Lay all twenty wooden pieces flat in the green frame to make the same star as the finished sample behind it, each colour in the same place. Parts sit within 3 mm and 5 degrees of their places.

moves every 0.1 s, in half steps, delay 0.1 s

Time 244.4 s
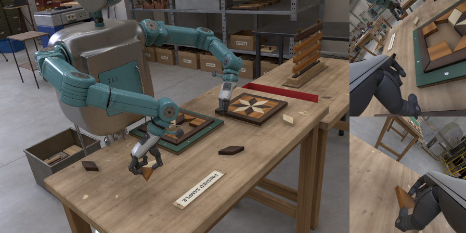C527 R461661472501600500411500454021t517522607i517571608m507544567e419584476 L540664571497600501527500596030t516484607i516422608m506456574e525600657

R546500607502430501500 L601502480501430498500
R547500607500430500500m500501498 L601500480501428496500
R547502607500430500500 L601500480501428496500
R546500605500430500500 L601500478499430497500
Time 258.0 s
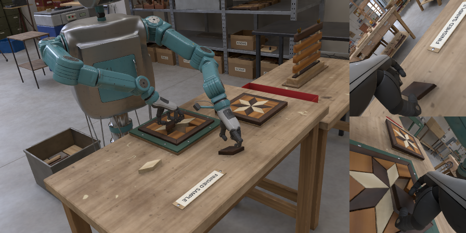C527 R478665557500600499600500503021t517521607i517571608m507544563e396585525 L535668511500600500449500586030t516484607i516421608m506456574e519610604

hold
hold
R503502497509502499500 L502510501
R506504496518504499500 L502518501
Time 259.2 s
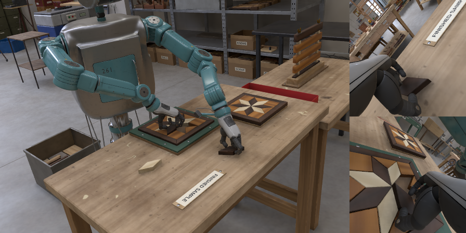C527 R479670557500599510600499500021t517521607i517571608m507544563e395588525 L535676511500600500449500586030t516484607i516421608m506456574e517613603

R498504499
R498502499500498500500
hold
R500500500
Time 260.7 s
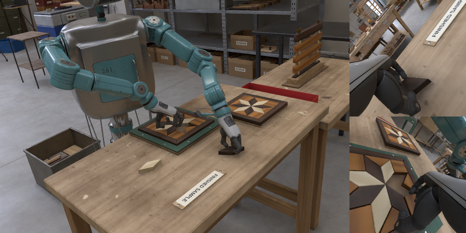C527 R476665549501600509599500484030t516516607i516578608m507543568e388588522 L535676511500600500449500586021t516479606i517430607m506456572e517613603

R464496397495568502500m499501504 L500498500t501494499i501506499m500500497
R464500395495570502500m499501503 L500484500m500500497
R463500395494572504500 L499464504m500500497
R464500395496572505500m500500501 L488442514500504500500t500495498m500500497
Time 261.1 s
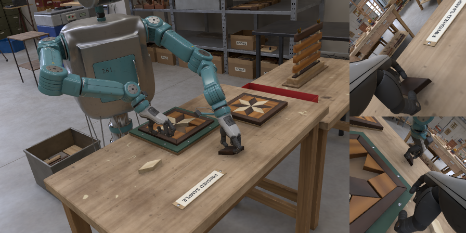C527 R468664526504600504578500438030t516516607i516578608m506544573e381590520 L535673511500600500449500586021t517479607i517430608m506456568e518612604

R464500397496570505500 L475430535500510500500
R466502402496566505500 L453446563500518500500m500500497e553486571
R469504410498560506500 L432470589499526502500
R480514438499542504500 L422490602501530503500
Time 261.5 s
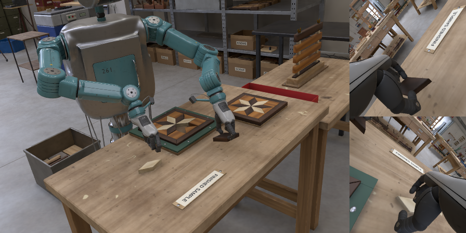C527 R460665505501600501538500408030t516516607i516578608m506544574e382592520 L528662520501600499457501590020t517478607i517429608m506456565e528610618

R489522468499522502500 L419496605502530501500m500499498
R494520487497508501500 L416500607502530501500
L418502607502530501500
L419502605502530501500e518484574
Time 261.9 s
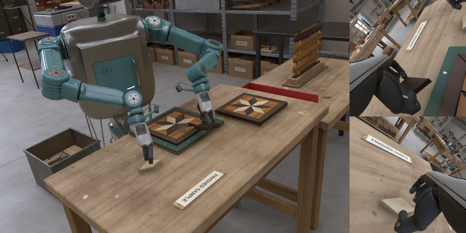C527 R458668498500600500524500403030t516516607i516578608m506544574e383594521 L513660540501600499475501597021t517478607i517429608m506455563e533610632

R502500501500500500500 L423506601501530503500
L438516579501524503500
L457528554502516501500
L479526526502508501500
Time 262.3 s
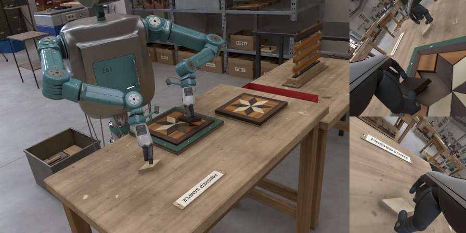C527 R458668498500600500524500403030t516516607i516578608m506544574e384594521 L496663561501600499496501600021t517478607i517429608m506455563e535608647

L493516508
L499508502
hold
hold
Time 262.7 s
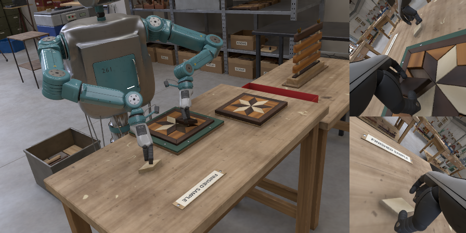C527 R458668498500600500524500403030t516516607i516578608m506544574e384594521 L495666563500600500498500600021t517478607i517429608m506455563e535609648

hold
R498508499500502500500 L500502500500502504500
R498518499 L501504503500504506500
R498528499 L501506503500504506500
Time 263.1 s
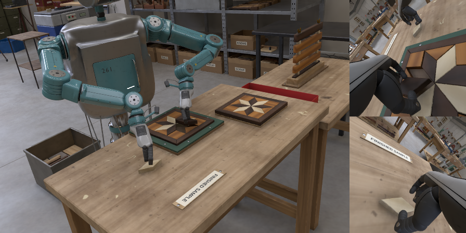C527 R458670498500600500523500403030t516516607i516578608m506544574e384595522 L495666563498600500500500600021t517478607i517429608m506455563e535608649

R500534500 L501508503500502504500
R500528500 L500512500
R500518500 L500516500
L500516500
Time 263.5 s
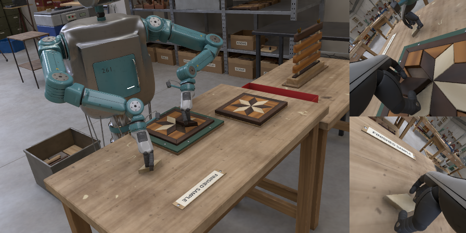C527 R458675498500600500523500403030t516516607i516578608m506544574e385598523 L494668564496600500501500600021t517478607i517429608m506455563e535608650

R500502500 L500516500
L500512500
L501506498
hold
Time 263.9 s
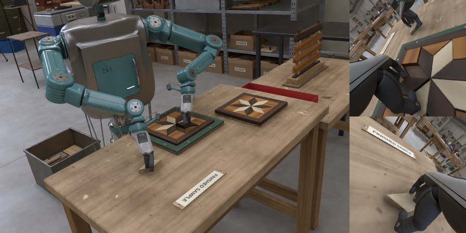C527 R458676498500600500523500403030t516516607i516578608m506544574e385598523 L495671564496600500501500600021t517478607i517429608m506455563e534610650

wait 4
Rt500502500i500498500 Lt499496499i500505498
Rt501508500i501492500 Lt500499500i500502500
Rt501505500i500499500 Lt500501500i500499500
Rt501503499i501497499m500500499 L500498500t500502500i500498500
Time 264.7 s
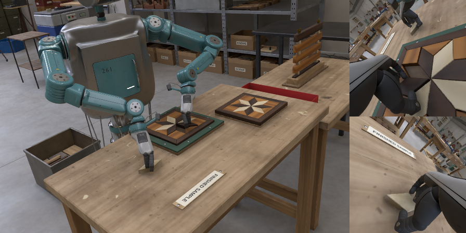C527 R458676498500600500523500403024t516520607i516574608m506544574e385598523 L495671563496600500501500600021t517479607i517429608m506455563e534610650

Rt501504498i501496498m500500497 L506484500t500503500i500497500
Rt500505498i501494498 L520464499t500504500i500495500m500500502
Rm500500497 L554442500t499504500i499494499m500501506
Rt500505499i500495499m500500497 L590426502499500497500
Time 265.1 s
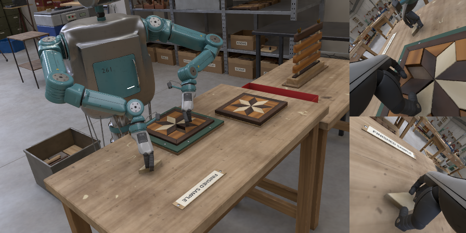C527 R458676498500600500523500403021t517522606i517572607m506544572e385598523 L496667563496600500500500600026t517481607i517426608m506455563e535608650

Rm500500497 L615416503500500496500m500500506
R500496500m500500497 L621418503502500494500i500499500m500500506
R500482500t501505499i501494499m500500497 L603434500501500496500
R501464503m500500497 L577456501m500500503
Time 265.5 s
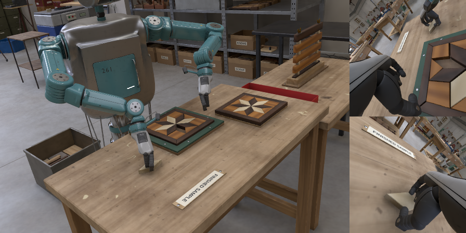C527 R458675498500600500523500403020t517523606i517572607m506544568e384597523 L522649564499600500500500600030t516484607i516422607m506456572e539592659

R509444516500490500500 L542478502
R518434535500476500500t500506498m500500497 L514492501m500500501
R534446565500456500500 L502500501499500497500
R548470590502440501500
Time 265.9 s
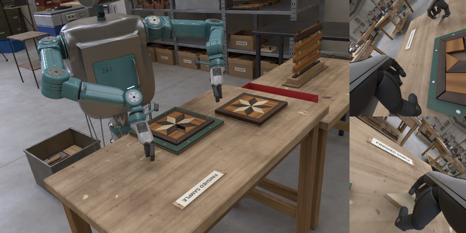C527 R461663503500600500535499406020t517523607i517572608m506544564e383590520 L529645564499600500501500600030t516484607i516422607m506456574e539591660

R553488603502432501500m500501499 L500502500
R555496606500430500500
R555500606500430500500
R555500606502430501500
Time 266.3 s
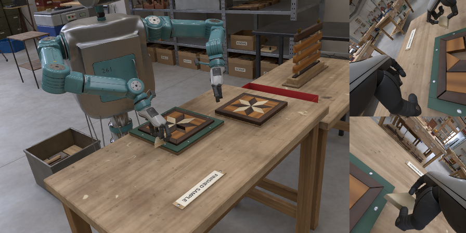C527 R471661522500600500571500429021t517523606i517572608m506545563e386588521 L529645564500600500501500600030t516484607i516422607m506456574e539591660

R555500604502430501500
R555502604501430498500
R550506595501436498500
R542510579500446500500
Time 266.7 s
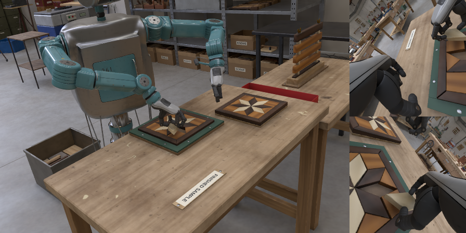C527 R483661547500600500598500480021t517523606i517572608m506545563e398587527 L529645564500600500501500600030t516484607i516422607m506456574e539591660

R527518550500466500500
R513526522501484498500e509532510
R502518505e495532502
Re496514499
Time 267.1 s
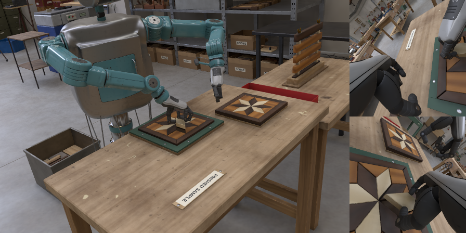C527 R488665557500600500600500501021t517523606i517572608m506545563e402589530 L529645564500600500501500600030t516484607i516422607m506456574e539591660

R500500500
hold
R500500500502500501500
R496504499506498502500
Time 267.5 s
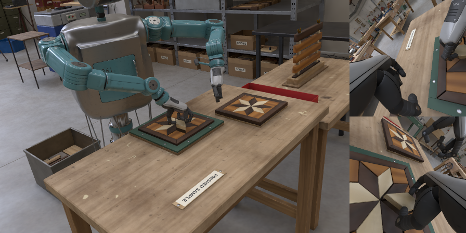C527 R488666557500600500600500502021t517523606i517572608m506545563e401591530 L529645564500600500501500600030t516484607i516422607m506456574e539591660

R497506497508498501500
R497508497509498499500 L500500500
R497508497
R498512499
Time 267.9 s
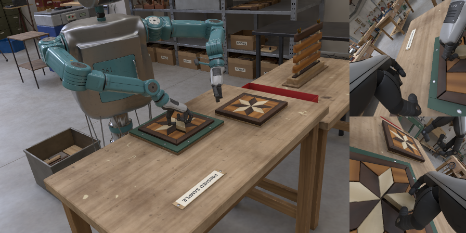C527 R488667556500600505600500503021t517523606i517572608m506545563e401592529 L529645564500600500501500600030t516484607i516422607m506456574e539591660

R500516500
R501516503
R500514500
R500510500
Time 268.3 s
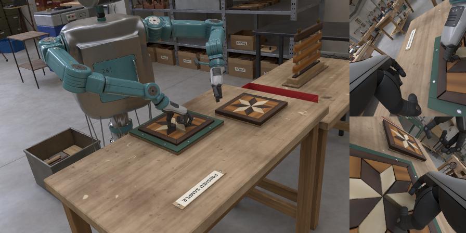C527 R488670556500600506600500503021t517523606i517572608m506545563e401594530 L529645564500600500501500600030t516484607i516422607m506456574e539591660

R501506498
hold
hold
hold
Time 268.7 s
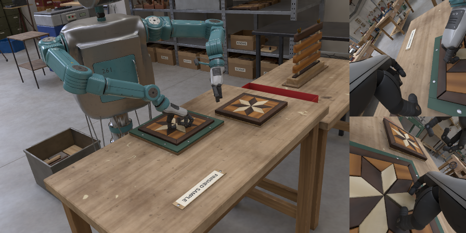C527 R488671556500600506600500503021t517523606i517572608m506545563e401595530 L529645564500600500501500600030t516484607i516422607m506456574e539591660

Rt500503499i500497499
Rt500499500i500499500
Ri500501500
R498498499t500498500i500502500
R491482494t500497500i500503500
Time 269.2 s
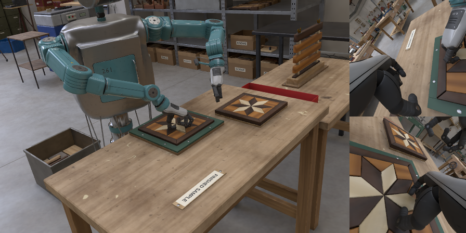C527 R488671556500600506600500503022t517522606i517572608m506545563e401594530 L529645564500600500501500600030t516484607i516422607m506456574e539591660

R483464484t499495501i499505500m500499503
R456442459498504499500t499495501m500499506
R429424435497508501500
R411416421497508501500t500498500m500500506
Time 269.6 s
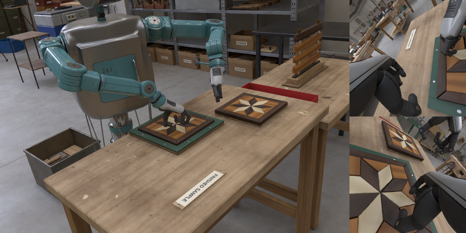C527 R483664552500600505600500502028t516518607i516577608m506544566e395589526 L529645564500600500501500600030t516484607i516422607m506456574e539591660

R404416416496508500500i500501500m500500506
R403426418495508502500
R414440425497508503500m500500503
R437466447
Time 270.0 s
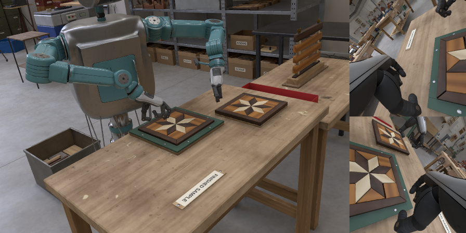C527 R464647535501600501600499496030t516516607i516578608m506543573e373576517 L529645564500600500501500600030t516484607i516422607m506456574e539591660

R465488469499502502500
R486498488
hold
hold
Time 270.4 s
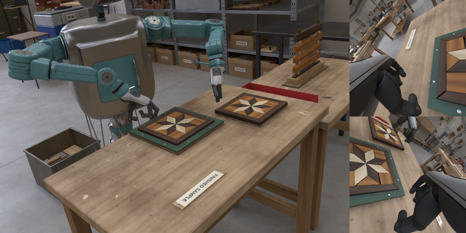C527 R455642527500600501600500493030t516516607i516578608m506543574e363572516 L529645564500600500501500600030t516484607i516422607m506456574e539591660

hold
hold
R501500498
hold
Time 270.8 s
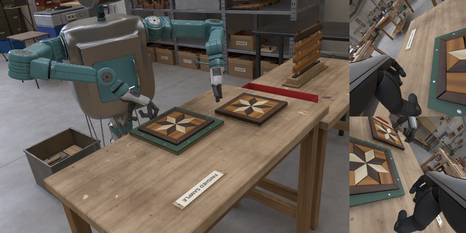C527 R455642527500600501600500493030t516516607i516578608m506543574e363572516 L529645564500600500501500600030t516484607i516422607m506456574e539591660

R501500498
hold
hold
